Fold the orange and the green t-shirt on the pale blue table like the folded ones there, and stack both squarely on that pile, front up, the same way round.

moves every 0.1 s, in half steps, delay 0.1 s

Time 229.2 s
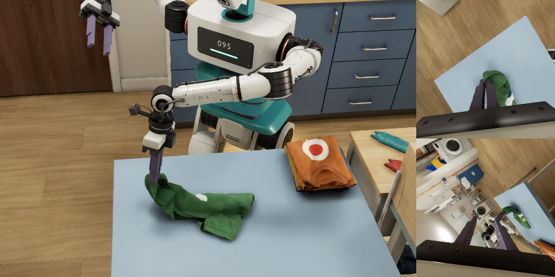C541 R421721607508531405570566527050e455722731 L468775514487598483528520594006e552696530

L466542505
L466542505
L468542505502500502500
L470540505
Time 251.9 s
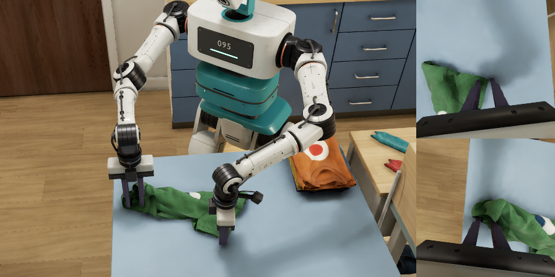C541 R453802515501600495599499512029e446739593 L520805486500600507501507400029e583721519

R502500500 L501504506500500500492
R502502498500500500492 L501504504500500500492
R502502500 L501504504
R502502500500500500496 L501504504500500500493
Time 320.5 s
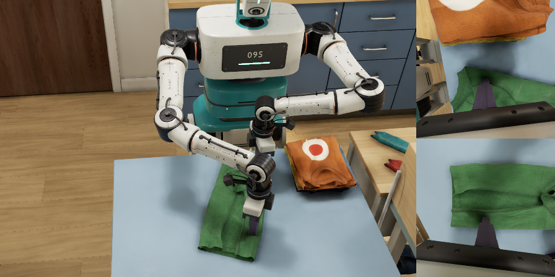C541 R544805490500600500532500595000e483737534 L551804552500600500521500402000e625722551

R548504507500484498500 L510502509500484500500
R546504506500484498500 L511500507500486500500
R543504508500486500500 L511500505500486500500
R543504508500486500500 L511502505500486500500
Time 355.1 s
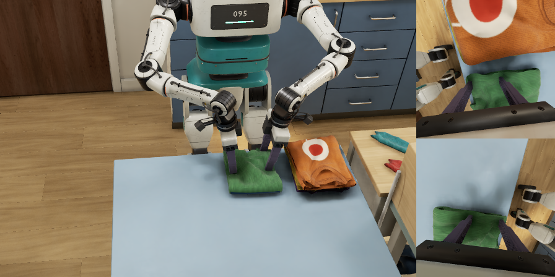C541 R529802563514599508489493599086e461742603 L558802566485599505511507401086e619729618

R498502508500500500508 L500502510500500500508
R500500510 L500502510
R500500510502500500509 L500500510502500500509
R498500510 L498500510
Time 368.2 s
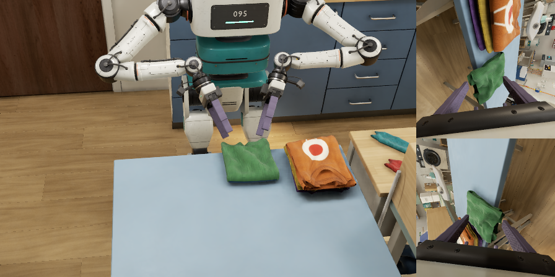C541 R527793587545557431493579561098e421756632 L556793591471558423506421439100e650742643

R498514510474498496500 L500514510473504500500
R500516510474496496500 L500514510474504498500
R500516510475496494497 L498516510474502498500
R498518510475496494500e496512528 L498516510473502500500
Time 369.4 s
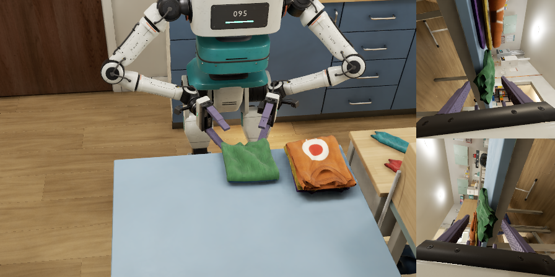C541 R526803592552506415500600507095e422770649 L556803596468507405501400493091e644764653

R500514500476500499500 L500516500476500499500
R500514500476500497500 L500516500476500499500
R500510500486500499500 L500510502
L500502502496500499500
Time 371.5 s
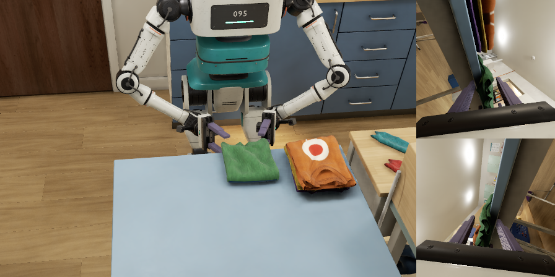C541 R527805586548473416504596472063e434779648 L557805589471474408497404528063e633773652

R499488494512500501495 L499488494512500503495
R499490494512500501500 L499492494512500501500
R501494494510500500495 L501494494510500500494
R501496494512500501500 L502496492512500501500
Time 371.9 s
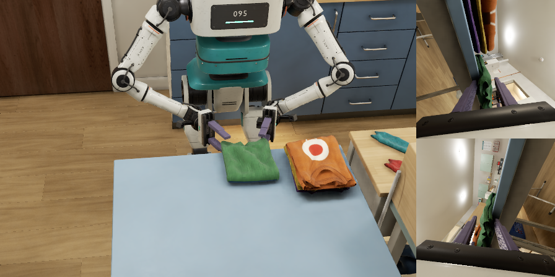C541 R527803584548482414502598481052e430776648 L557803588472483406498402519052e636770651

R501498494514500501494 L499498494514500501495
R501500494514500501500 L501498494514500501500
R499500494514500501495e488486491 L501498494514500501495
R499500494516498502500 L501500494516500504500
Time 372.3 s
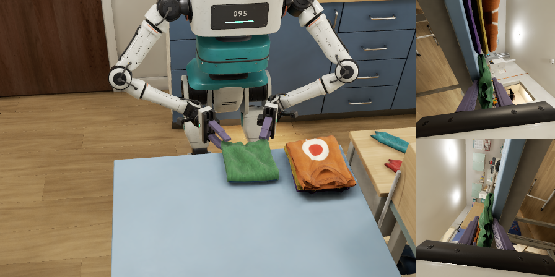C541 R527802583548491413502600491041e428775648 L557802586472492404498400509041e639767651

R501500496514500501500 L501502496514500503500
R500498498508500502500 L500500498508500500500
R500500500
R500500500
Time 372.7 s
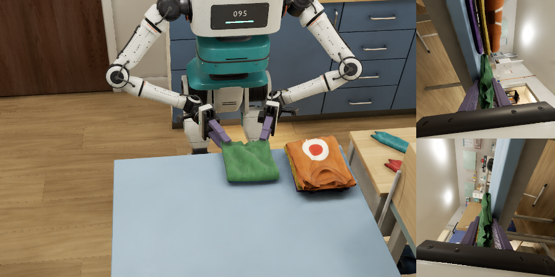C541 R527802582549500413500600501036e426772646 L557802586472501404500400499036e641765651

L500500500
R500500500500500500490 L500500500500500500490
R500504500 L500504500
R500510500500500500481 L500510500500500500481
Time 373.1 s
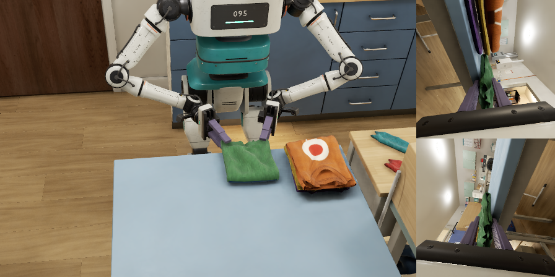C541 R527802582549500413500600501036e425772646 L557802585472501404500400499036e641765651

R500512500 L500512502
R500510500500500500491 L500510500500500500491
R500510500500500500491 L500510500500500500491
R500510500 L500508500500500500495
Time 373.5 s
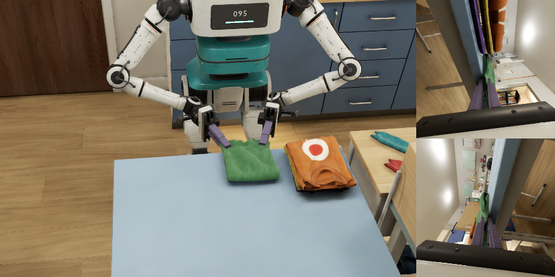C541 R527804582549500413500600501008e426773646 L557805585472501404500400499009e641765651

L500506500500500500495
hold
hold
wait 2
R499484494512500501500 L499488496512500501500e512480491
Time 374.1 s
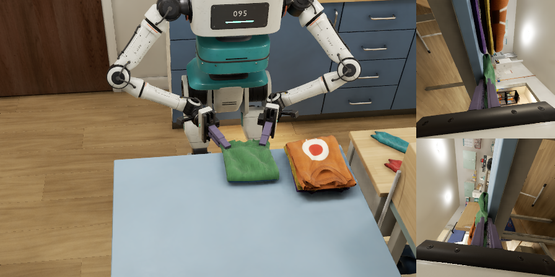C541 R527805582549500413500600500008e427773647 L557805585472500404500400500008e640766652

R500466490522500503500 L500468490524500501500e525460487
R501456488526500504500 L501456488526500502500e531454489
R501456488526500504500 L503454488524500503500e527456490
R501456488524500501500 L503456488524500503500
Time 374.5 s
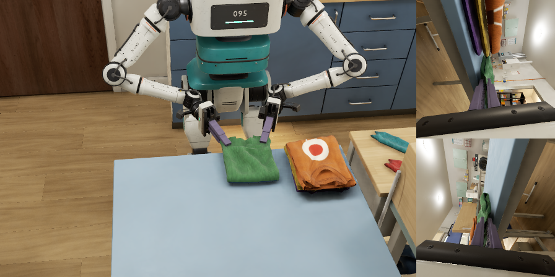C541 R527799580549512413499599513008e423769645 L557799584472513405501401486008e645759650

R501456488524500501500 L501458486524500503500
R501458486524500501500 L501458486524500503500
R503460486526500502500 L501458486524500503500
R501460486528500502500 L501460486528500502500
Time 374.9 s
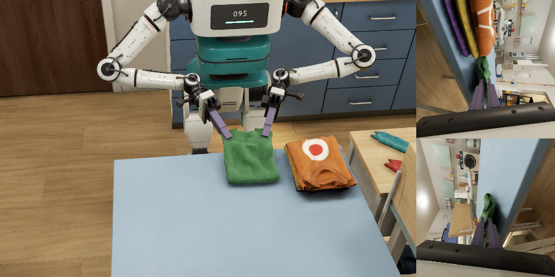C541 R528789577548529417497595531008e420762639 L558790581471529409504405468008e649750647

R502460484528500502500 L501460486530500503500e510430476
R502460484530500503500 L502460484530500503500
R502460484532500503500 L502460484532500503500
R502462484532500505500 L504460482532500503500
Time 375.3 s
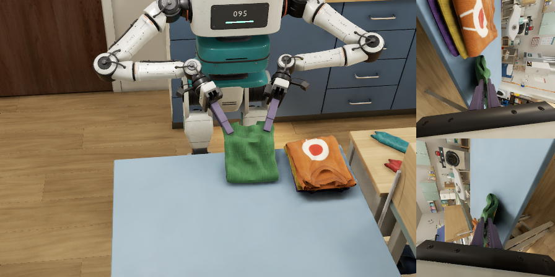C541 R528780574548547425495586551008e421752629 L558780577470547417506414449008e651735643

R502462484530500503500 L504462482532500503500
R502462484530500503500 L502462484532500503500
R501462486532500503500e516448465 L499462485530500503500
R503462488532500503500e518450467 L501464488530500503500
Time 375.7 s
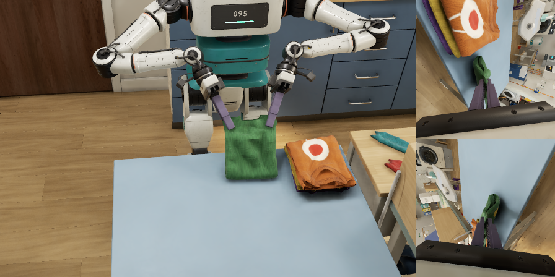C541 R528771570546564438493572569008e424741620 L558771573469564430508428431008e652721640

R503464488530500503500 L502464490532500503500
R502466490528500502500 L502464490530500503500
R502464492524500501500 L502466492526500504500
R504464493522500501500 L502466492524500503500
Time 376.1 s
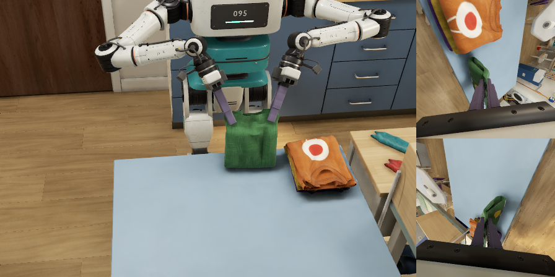C541 R529763567544577454491554583008e428732614 L559763570467577446509445417008e649711638

R506464491522500503500 L504464493522500503500
R504464491522500503500 L506466493524500501500
R506466493522500503500 L506468493524500501500
R506470493522500501500 L507470495522500503500
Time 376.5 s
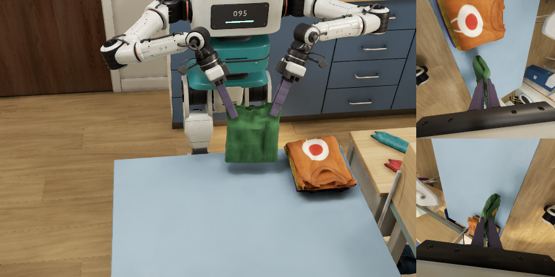C541 R530755566543585468490539592008e435726609 L560755569465585460510461408008e646706636

R508472494522500501500 L509470496522498503500
R509474496522500503500 L509474498524498501500e478482487
R510476500522500503500 L509478498522500501500e478484487
R510480500516500502500 L510482500516500502500e487490493
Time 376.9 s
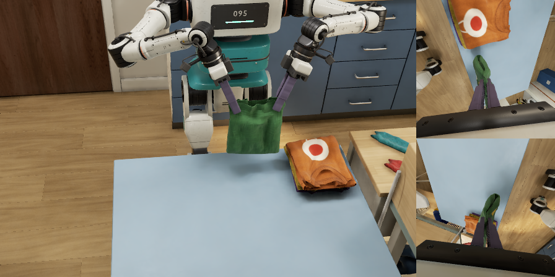C541 R531748564542590484489522597008e443721605 L561748568464590475511478403008e642703632

R514484501510500502500 L512482501510500502500
R518484502506500501500 L518484502508500500500
R522484503506502499500 L522484503508500500500
R526486502508502500500 L526486502508500502500
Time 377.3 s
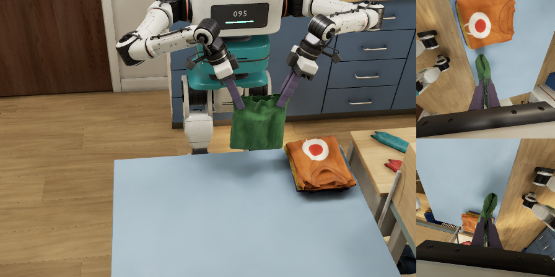C541 R535744565540591492489513599008e449718602 L564744568463591484511487401008e640701631

R528486502508500502500 L530486503508500502500
R534488504506500501500 L534488504508500500500
R536490504506500499500 L536488504508500500500
R538490503508500500500 L538490505508500500500
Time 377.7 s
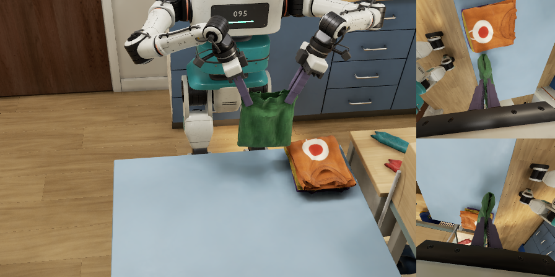C541 R541741565540592498489507599008e457715600 L571741569462592489511493401008e641701632

R540490503508500502500 L542494505508500500500
R544494506506500501500 L544496504508500500500
R542496505506500499500 L542498504508500502500
R524498501e525488498 L526498504506500501500
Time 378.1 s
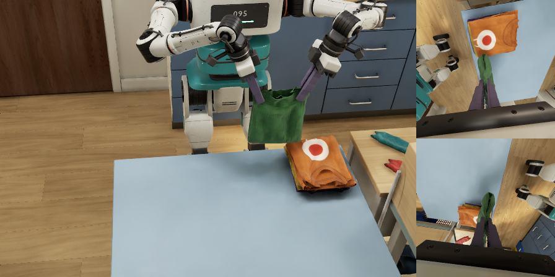C541 R550739566539592503489501599008e467712599 L580739570462592494511498401008e643701634

R508500500e504492501 L508500502e503496505
Le500492502
hold
hold
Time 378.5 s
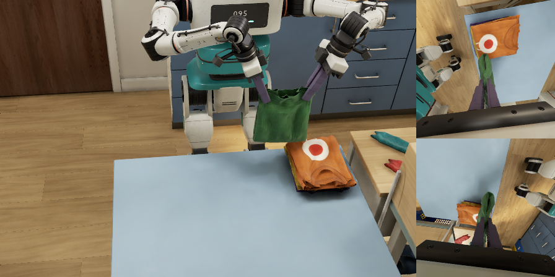C541 R553739567539592504489500599008e469711599 L583739570461592496511501401008e644701635

hold
hold
hold
hold
hold
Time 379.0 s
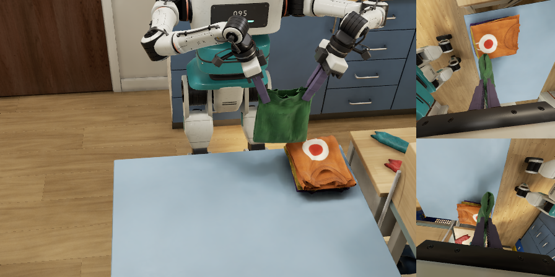C541 R553739567539592504489500599008e469711599 L583739570461592496511501401008e644701635

hold
R500500502
R497500503 L499500504 B501500501
R499500506 L499500506 B503500501
R498500508 L498500508 B504500501
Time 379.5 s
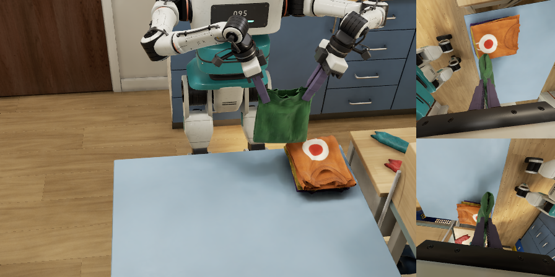C541 R553739567539592504489500599008e469711598 L583739570461592496511501401008e644701635

R498500510 L496500507 B505500502
R495500511502500500500 L495500511 B506500503
R495500513 L497500514 B507500503
R494500515 L494500515 B508500503
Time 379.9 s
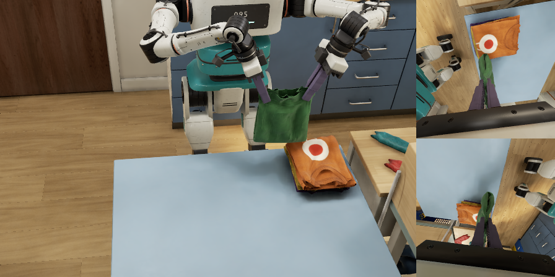C541 R553739567539592505489500599008e468711596 L583739570461592496511501401008e646701634

R492498519500502500500 L492500517502502500500 B509500504
R491498521 L492500519 B510500504
R491500522 L491500521 B510500504
R491500522 L489500522500502500500 B511500505
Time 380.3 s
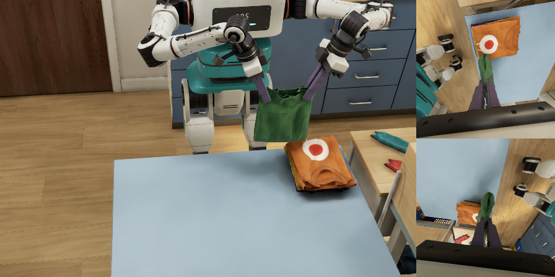C541 R554739567539592505489500599008e467712592 L584739571461592496512501401008e648701633

R488500524502502500500 L488498524 B512500505
R488500526 L488500524502502500500 B514500506
R487500528500502500500 L488500524 B514500506
R487500528500502500500 L488500526502502500500 B514500506
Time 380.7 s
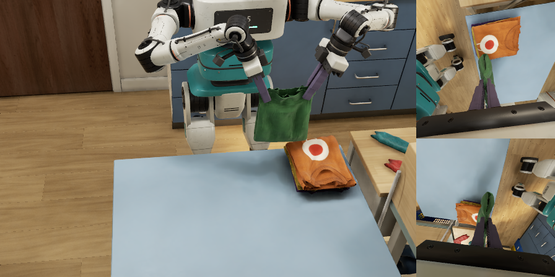C541 R554739568539592505488499599008e465714586 L584739571461592496512500401008e652702631

R485500529 L485500529502504500500 B515500506
R485500531502502500500 L485500529e506494510 B516500507
R485500531 L485500527502502500500 B516500507
R485500531500502500500 L485498529500504500500 B516500507
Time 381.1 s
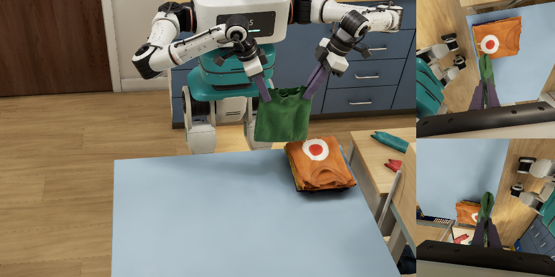C541 R554739568539592505488499599008e464715578 L584739572461592496512501401008e655701629

R484500533500504500500 L483500531 B516500507
R482500533 L483500529502502500500 B517500507
R482500533502502500500 L485500529502504500500 B517501507
R483500531e478494505 L485500529 B517501507
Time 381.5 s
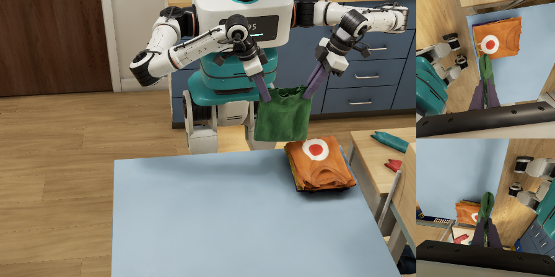C541 R554739568539592505488500599008e463716570 L584739572461592496513501401008e659701626

R484500533500502500500e478496505 L483500531500502500500 B517500507
R482500533500504500500 L481500530500504500500 B516500507
R483500531 L481500529502504500500 B516500506
R483500531502502502500 L485500529 B516500506
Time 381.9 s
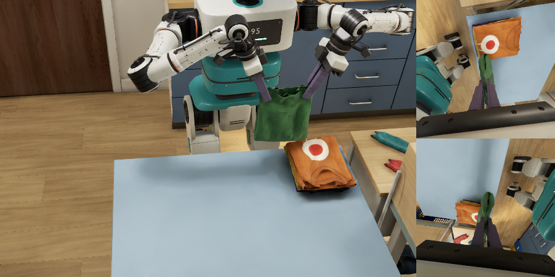C541 R554739569540592505488500599008e462715563 L584739572461592495512500401008e662701623

R485500531 L485500527502502500500 B516500507
R485500529500502500500 L485500527 B515500507
R485498529 L485498527502504500500e503492507 B515500506
R484498527502502500500 L484498525 B514500506
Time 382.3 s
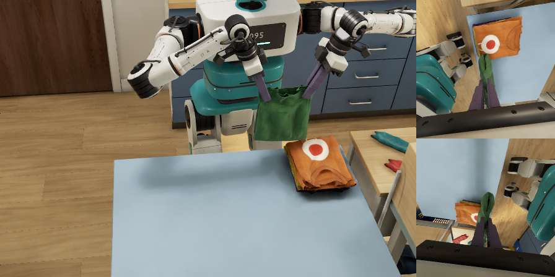C541 R554739569539592505488500599008e463715555 L584739573461592496513501401008e665701620

R486500526502504500500 L487500522500502500500 B513500506
R488502526 L487500522500502500500 B513500505
R488500524500502500500 L489500522 B512500505
R487498520 L487500520502504500500 B511500505
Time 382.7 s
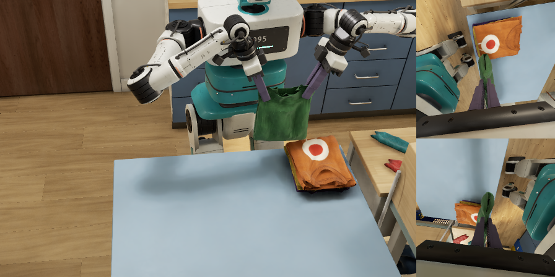C541 R553739569539592505488499599008e464715548 L583739573461592496512500401008e668699617

R489498520 L490500518 B510500504
R490500518500502500500 L490500516 B509500503
R490500516 L491500514500502500500 B508500503
R493500515 L491500512 B507500503
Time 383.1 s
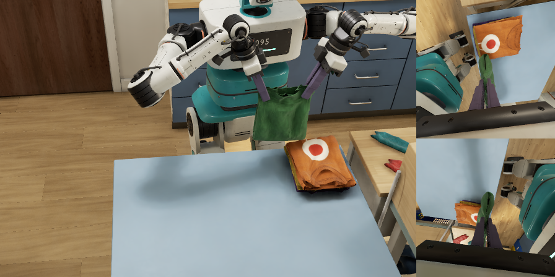C541 R553739569539592505489500599008e465714544 L583739573461592496512501401008e669699615

R493500511 L493500511 B506500503
R494500509500502500500 L496498509 B505500502
R494500509 L496498507 B504500502
L497500505502502500500 B503500501
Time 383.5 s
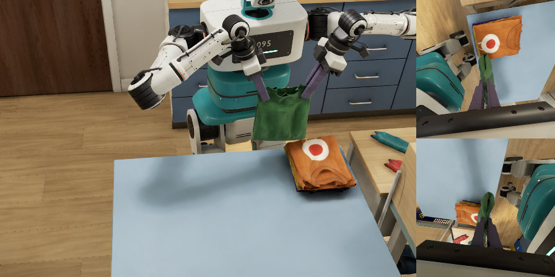C541 R553739569539592505489500599008e466713541 L583739573461592496512501401008e670699613

R497500503
L498500500
L498500502500500500500
hold
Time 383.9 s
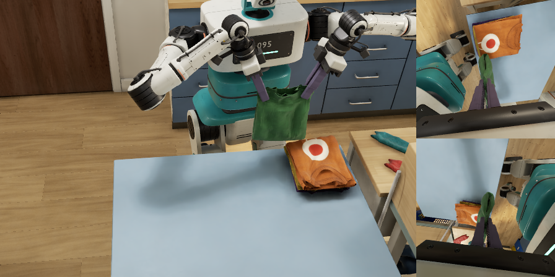C541 R552739569539592505489500599008e465713540 L583739572461592497511501401008e670699612

hold
hold
hold
R519498506502500500500 L519498506502500500500
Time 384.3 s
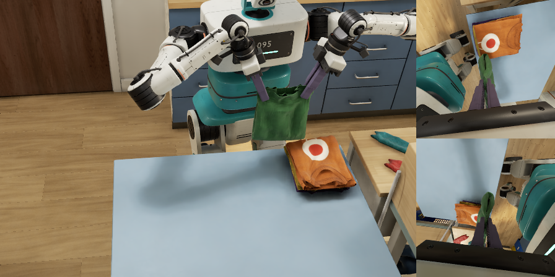C541 R552739569539592505489500599008e465713540 L582739573461592496511501401008e670699612

R538498513 L538498515
R546498515502500500500 L545498517504500501500
R542498514504498501500 L542498516
R538498513 L536498512504498499500
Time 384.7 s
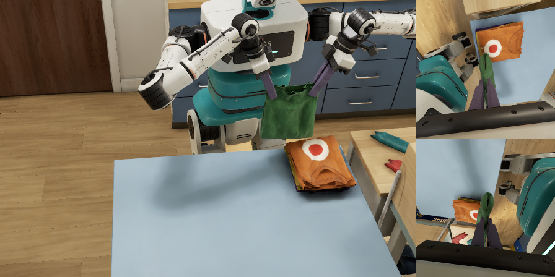C541 R560739572539592506488498599008e473712538 L590739576460592498511502401008e674701618

R536498512502500500500 L536498512504498499500
R534498512504500499500 L534498512504498501500
R532498511 L532500513504500501500
R531500509502500500500 L528500511504500499500
